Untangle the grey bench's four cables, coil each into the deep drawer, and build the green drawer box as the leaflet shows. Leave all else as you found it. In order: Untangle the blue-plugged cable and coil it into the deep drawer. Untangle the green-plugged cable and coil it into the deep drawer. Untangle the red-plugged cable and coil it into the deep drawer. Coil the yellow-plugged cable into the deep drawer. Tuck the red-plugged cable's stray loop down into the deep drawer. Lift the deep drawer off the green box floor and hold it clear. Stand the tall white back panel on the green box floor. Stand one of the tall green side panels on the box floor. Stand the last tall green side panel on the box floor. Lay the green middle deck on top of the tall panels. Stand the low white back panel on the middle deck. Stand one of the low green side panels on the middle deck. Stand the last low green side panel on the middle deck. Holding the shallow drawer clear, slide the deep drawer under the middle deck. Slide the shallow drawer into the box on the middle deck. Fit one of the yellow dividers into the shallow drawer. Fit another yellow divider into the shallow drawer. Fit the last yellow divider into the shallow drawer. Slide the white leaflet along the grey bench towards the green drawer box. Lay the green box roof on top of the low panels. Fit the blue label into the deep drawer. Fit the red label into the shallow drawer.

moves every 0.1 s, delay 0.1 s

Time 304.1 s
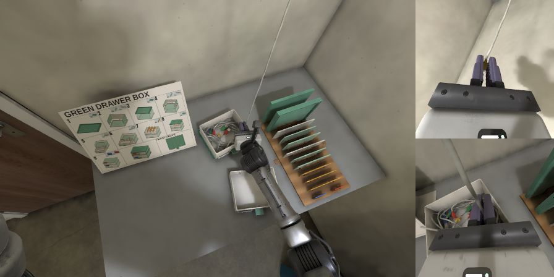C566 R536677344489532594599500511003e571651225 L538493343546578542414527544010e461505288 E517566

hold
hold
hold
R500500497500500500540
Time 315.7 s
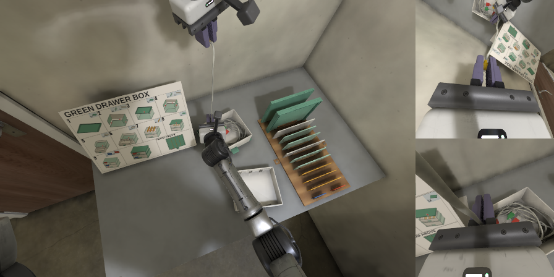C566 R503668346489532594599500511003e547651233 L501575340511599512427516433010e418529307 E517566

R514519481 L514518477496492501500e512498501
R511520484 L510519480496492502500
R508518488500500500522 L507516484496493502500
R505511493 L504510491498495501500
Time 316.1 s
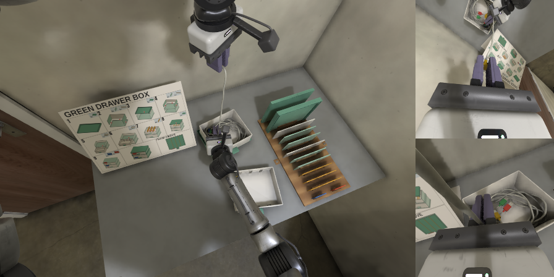C566 R509676338489532594599500512003e551655222 L506582331508599507436510424010e423528308 E517566

hold
hold
hold
hold
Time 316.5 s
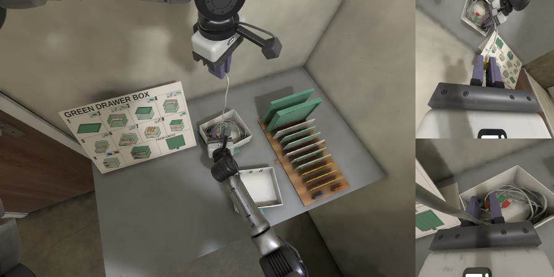C566 R510677336489532594599500511024e552656220 L507584329507600507438509422010e425529308 E517566

R500500497501500500540
R501498484501500500540
R501495470500500500540
R502485463500500500540
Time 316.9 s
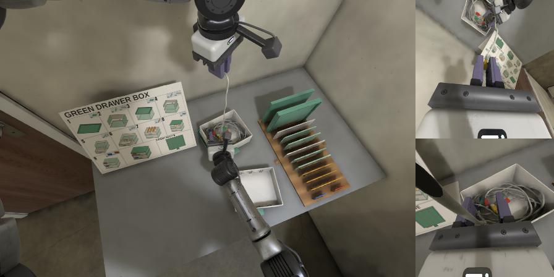C566 R510677332489532594599500511047e553657217 L507584329507600507438509422010e425529308 E517566

R502474466500500500534
R501461480e513501489
R500452495
R499447505
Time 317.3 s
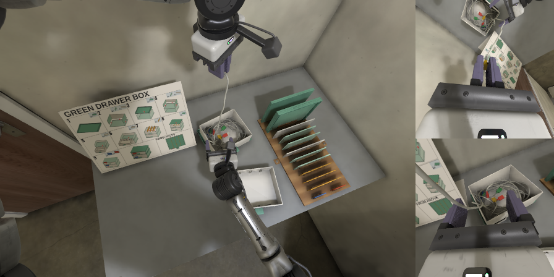C566 R511664320489532594599500511083e559659208 L507584329507600506438509422010e425529308 E517566

R499449510501500500465
R498460514
R497473517500500500500e496493523
R498486512
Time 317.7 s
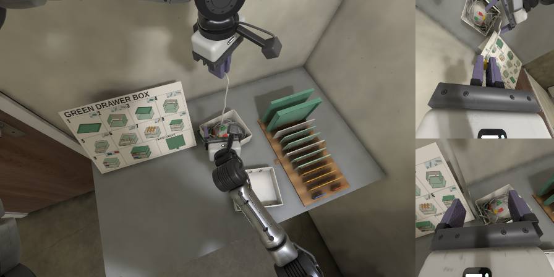C566 R510644325489531594599500511081e562656218 L507584329507600507438509422010e425529308 E517566

R500496504
R501500500
R500500500500500500460
R500500501500500500460
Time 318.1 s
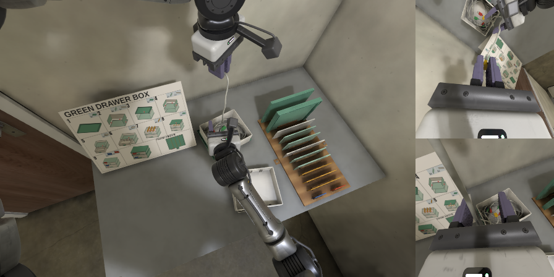C566 R510642327489532594599500511046e561655221 L507584329507600507438509422010e425529308 E517566

R500500500500500500460
R500500500500500500467
R500500500
hold
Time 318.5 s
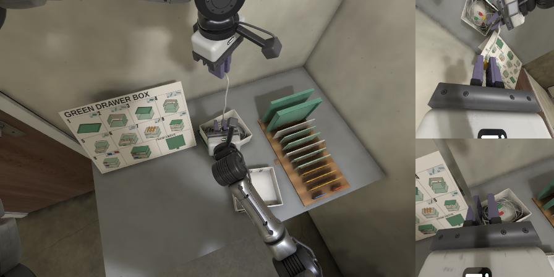C566 R510642327489532594599500511010e561655222 L507584329507600507438509422010e425529308 E517566

hold
hold
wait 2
R501511506 L500511505499496500500
R502523511 L500523509498492501500
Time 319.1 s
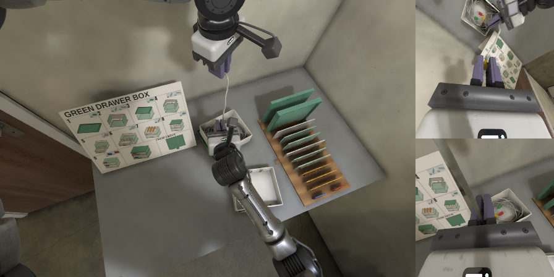C566 R510642327489532594599500511003e561655222 L507584329507600507438509422010e425529308 E517566

R501529508 L500529505498491501500
R501529503 L501528500499491501500e505508504
R512525507 L511524504499491501500e516507504
R525520516 L524519513499491501500e529510505
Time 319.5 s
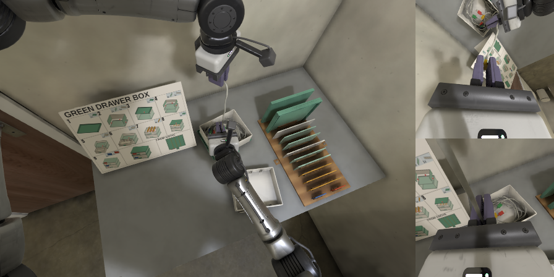C566 R511653330489532594599500511003e560655220 L507595331505600505448506415010e427533310 E517566

R534516522 L532515519499491501500e536512505
R533515523 L531513519499490501500e538513504
R528516520 L527515516499490500500e533513502
R525519517 L524518514499491500500
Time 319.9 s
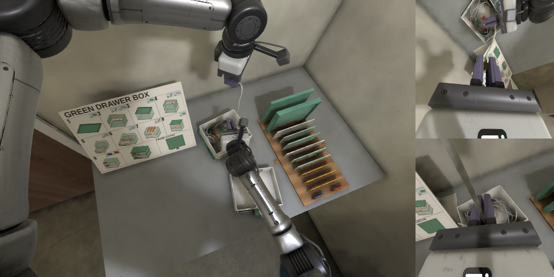C566 R523662339489532594599500511003e567653223 L519603338502600503461504408010e442539312 E517566

R522524514 L522523512499491501500
R521527512 L520526509498491501500
R517526509 L516525506499491501500
R512522506500500500522 L512520503499492500500
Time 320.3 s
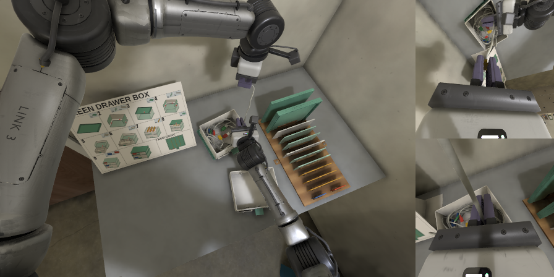C566 R533671345489532594599500511003e570651227 L528612343501600501474501403010e455547313 E517566

R506513503 L506511501500495500500
L502504501500498500500
hold
hold
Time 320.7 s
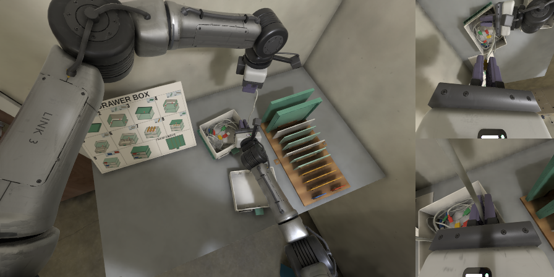C566 R537678347489532594599500512010e569651227 L532618344500600500482500402010e459551313 E517566

hold
R500499498500500500540
R502497488500500500540
R504495476500500500540e509507477
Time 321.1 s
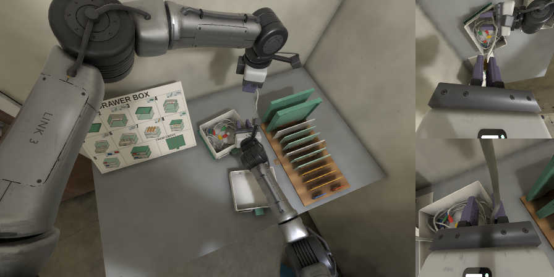C566 R537677347489532594599500511034e569651227 L532618344500600500482500402010e459552313 E517566

R505489468500500500540
R504480469500500500533
R503468482 L500500500
R501459496
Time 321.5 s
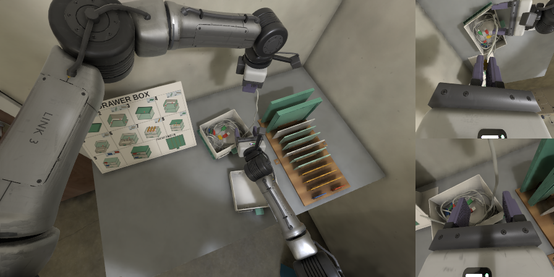C566 R538672335489532594599500511065e576653216 L532618344500600500482500402010e459552313 E517566

R499456508
R499460515500500500469e508489521
R498471518
R497483518
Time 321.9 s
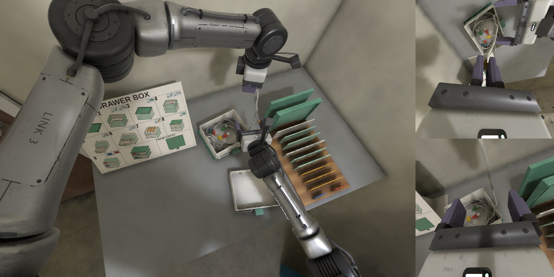C566 R539655336489532594599500511085e582649221 L532618344500600500482500402010e459552313 E517566

R498492512
hold
hold
R500501499500500500460
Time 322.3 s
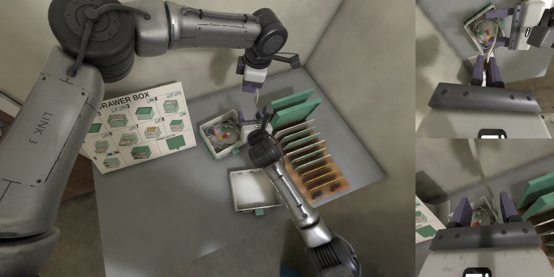C566 R538650341489532594599500511052e582647227 L532618344500600500482500402010e459552313 E517566

R500500500500500500460
R500500500500500500460
hold
hold
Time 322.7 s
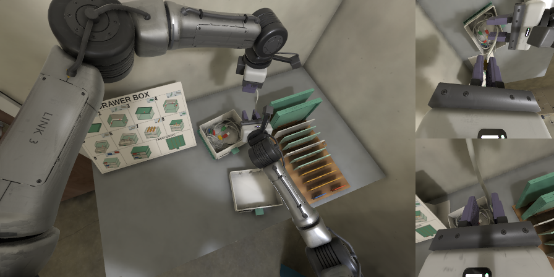C566 R538650341489532594599500511023e582647227 L532618344500600500482500402010e459552313 E517566

hold
hold
hold
hold
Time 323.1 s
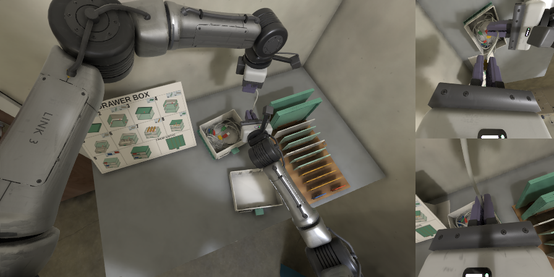C566 R538650341489532594599500511003e582647227 L532618344500600500482500402010e459552313 E517566

hold
R503511503 L503511502500496500500
R506523506 L506522503500493500500e511512499
R507529504 L507528501500492500500e512513498
R503528503 L504526500500492500500
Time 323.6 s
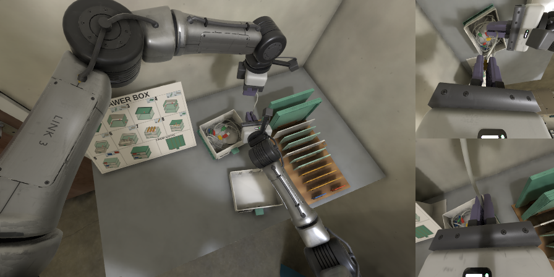C566 R539656343489532594599500511003e581647226 L533624345500600500489500401010e461554313 E517566

R494524512 L495523509500491500500
R485519522 L486518519500491500500
R480514528 L480514526500492500500
R479514528 L479513526501492500500
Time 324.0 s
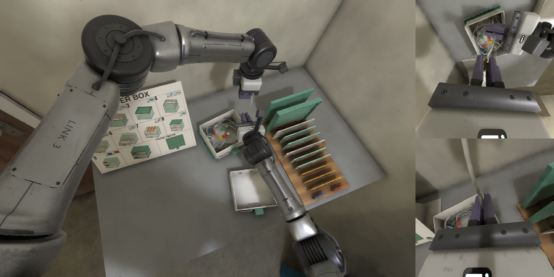C566 R536666350489532594599500511003e574648229 L530634350500600499502499400010e463561313 E517566

R482517524 L482516521501492500500
R486519520 L486518517500492500500
R490519515 L490518513500491500500
R492517511500500500522 L493515509500492500500
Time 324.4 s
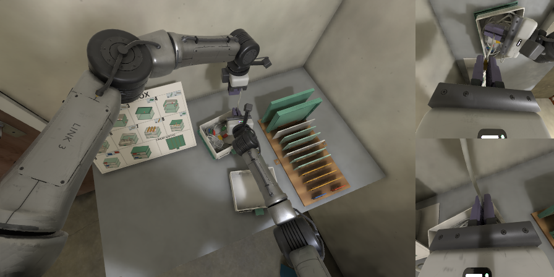C566 R529674360489532594599500511003e561646239 L523641359500600499515499401010e460567314 E517566

R495511506 L496509505500495500500
hold
L501500500
hold
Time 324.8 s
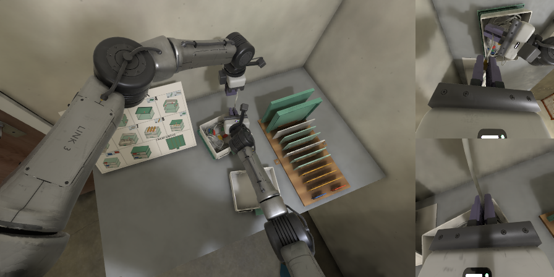C566 R527677362489532594599500512009e554645242 L521644361500600500521500402010e461571314 E517566

hold
hold
hold
R501499499500500500540
R502496490500500500540
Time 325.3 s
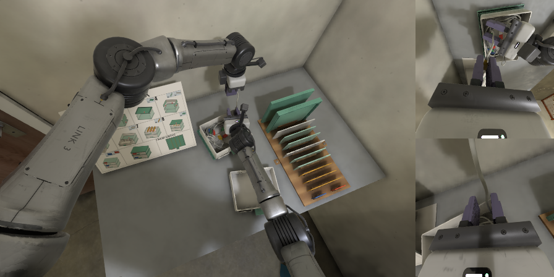C566 R527677362489532594599500511025e555645242 L521644361500600500521500402010e461571314 E517566

R502493479500500500540e513512479
R502487468500500500540e518516470
R501481462500500500540
R499475460500500500540
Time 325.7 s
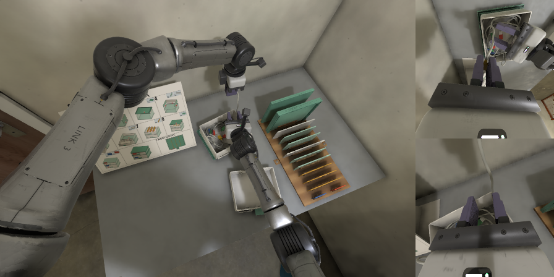C566 R528674353489532594599500511036e560649233 L521644361500600499521500402010e461571314 E517566

R497471461500500500540 L500501500
R496470462 L500509499e501502498
R496470462 L500517497e504507499
R497470462 L500523496e503512498
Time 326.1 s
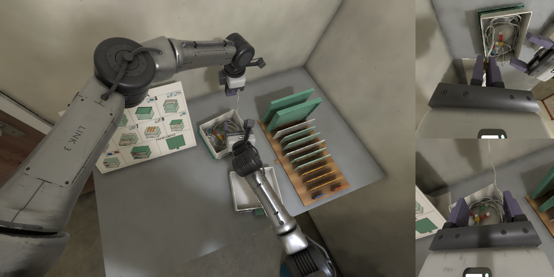C566 R527662336489532594599500511072e570653220 L521646361500600500521500402010e461571314 E517566

R497469462 L499527496e502515497
R496469463 L499528496
R496470463e505504480 L499527495
R496471464 L499522496
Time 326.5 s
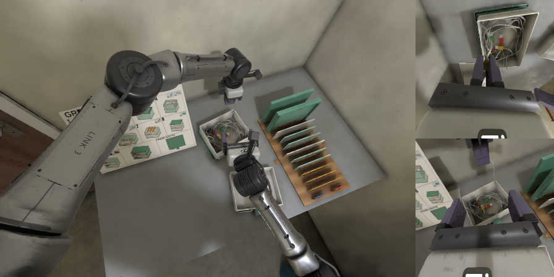C566 R525649319489532594599500511085e575655210 L521657359500600499521499402010e463578313 E517566

R496473467 L500517497
R498479476 L500509499
R499485484
R499492492
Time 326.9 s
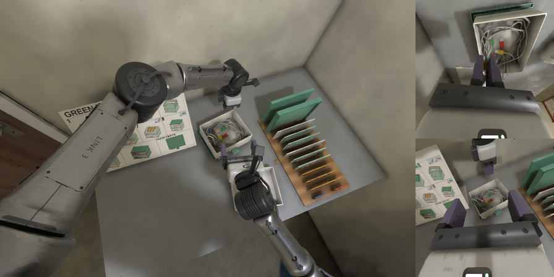C566 R524638305489532594599500511085e577656204 L521664358500600499521499402010e464583312 E517566

hold
hold
hold
L491502495
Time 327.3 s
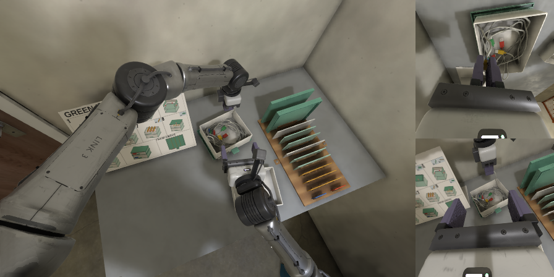C566 R524636302489532594599500511085e577656203 L521664358500600500521500402010e464583312 E517566

L481504489
L473505486
L472507484500499500500
L476514483500495500500e473501505
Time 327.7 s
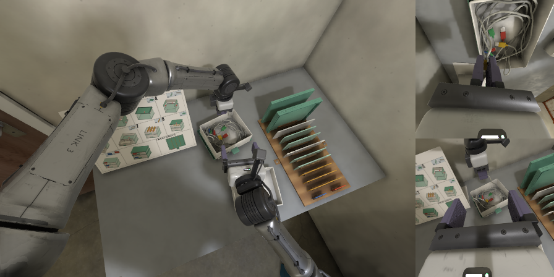C566 R524636303489532594599500511085e577656203 L512666353500600500521500402010e455580315 E517566

L481520484500490500500
L487525485499487500500
L491527486499485500500e492517498
L493527488500484500500e493521497
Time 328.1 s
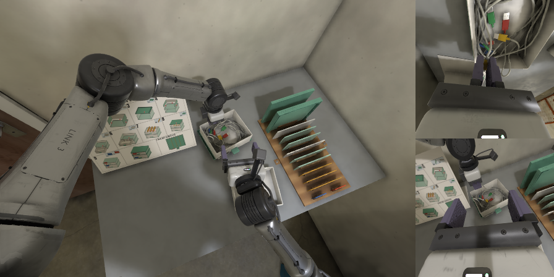C566 R524636303489532594599500511085e577656203 L505675346500600500536500407010e446581316 E517566

L495525489500483500500e495519496
L498522491500483500500e502515497
L501520493501483500500
L502517495500484500500
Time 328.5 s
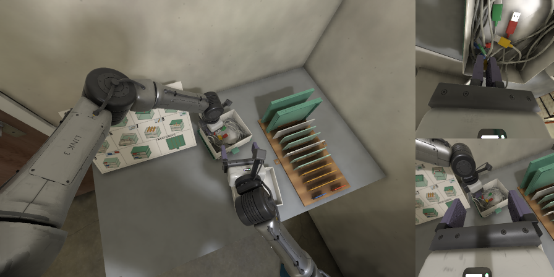C566 R524636303489532594599500511085e577656203 L503686342500600500558500419010e444590314 E517566

L501515496500485500500
L501512496500488500500
L501509497500492500500
L501504499500496500500
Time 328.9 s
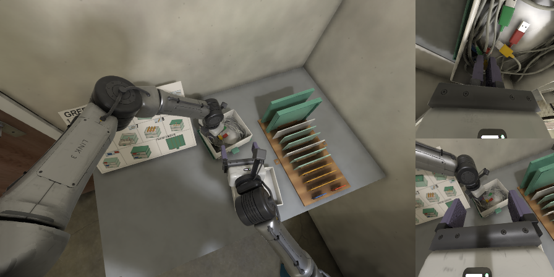C566 R524635302489532594599500511085e577656203 L504692340500600500574500433010e446594313 E517566

hold
L500500500
hold
L500501500500500500510
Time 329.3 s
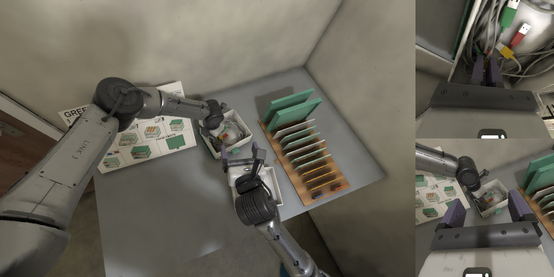C566 R524635303489532594599500511085e577656203 L504693340500600500575500434010e447595313 E517566

hold
L500500500
hold
hold
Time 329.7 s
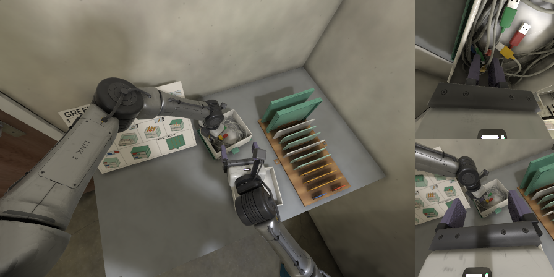C566 R524635302489532594599500511085e577656203 L504693340500600500575500434019e447595313 E517566

L500492500
L500480500
L499467500e492474508
L500457500e489466508
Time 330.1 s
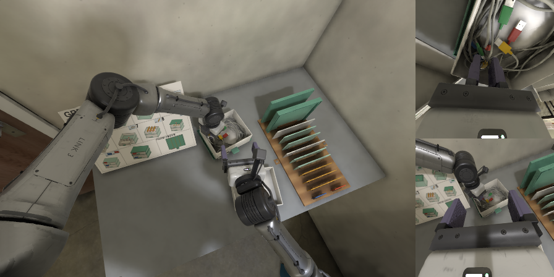C566 R524635302489532594599500511085e577656203 L504687340500600500575500434020e445592314 E517566

L500452501e487465507
L500450500e485465505
L500451500e486467503
Re497501498 L500453500e489469502
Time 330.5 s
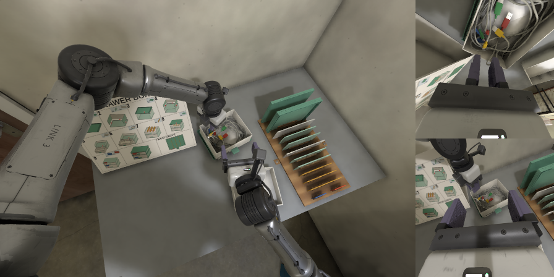C566 R524636302489532594599500511085e577656203 L504666340500600500575500434020e440577317 E517566

L500462500e492476502
L500473500e495483500
L501484500
hold
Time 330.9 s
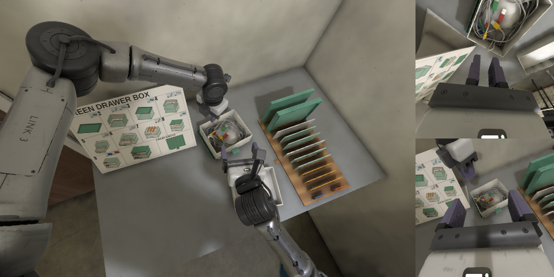C566 R524636302489532594599500511085e576656202 L504651340500600500575500434020e436566317 E517566

hold
hold
L500500500
L500500500500498500510
L500502499500494500500
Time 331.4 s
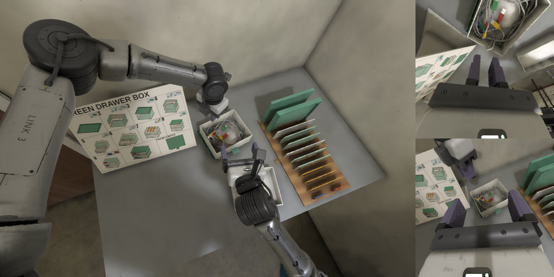C566 R524636303489532594599500511085e576656203 L504650340500600500575500434020e436565317 E517566

L500504498500490500500
L499505497500487500500
L499505497500484500500
L499506497500482500500
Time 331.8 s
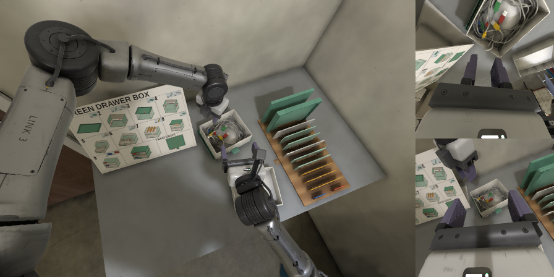C566 R524636302489532594599500511085e576656203 L504652339500600500584500445030e436566317 E517566

L500506497500482500500
L500506497500482500500e504499500
L500506497500482500500
L500506497500482500500
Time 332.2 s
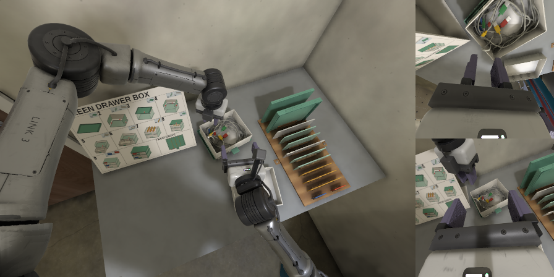C566 R524636302489532594599500511085e576656203 L504654337500600500595500470030e436567317 E517566

L499506496500482500500
L499506496501482500500
L500506497500482500500
L500506496500482500500
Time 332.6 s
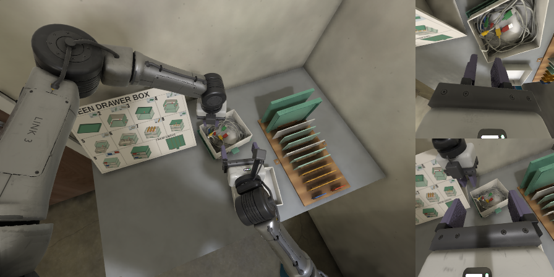C566 R524636303489532594599500511085e576656203 L503657336500600500600500498030e437568317 E517566

L500506496500482500500e502500500
L499506496500482500500e502500500
L499506497500482500500e502501500
L500507497500482500500e502504500
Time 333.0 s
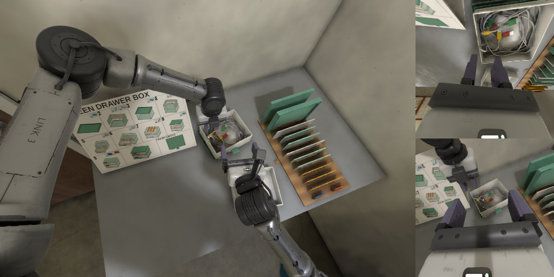C566 R524636302489532594599500511085e576656203 L503660334500600500597500525030e437568317 E517566

L500507497500482500500e498511500
L500507497500482500500e495514500
Re501499500 L499506497500482500500
L499506497500482500500
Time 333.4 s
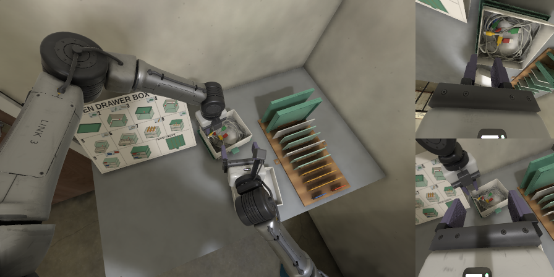C566 R524636302489532594599500511085e576657203 L503662333500600500586500551030e437572317 E517566

L500507498500482499500
L500509497500482500500
L500507498500481500500
L500507498500482500500
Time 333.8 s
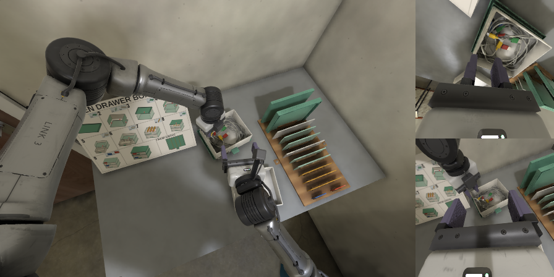C566 R524636302489532594599500511085e576656203 L503666332500600500569500573030e437574317 E517566

L500508497500482500500
L500508497500482500500
L500510498500483500500
L500515498500487500500
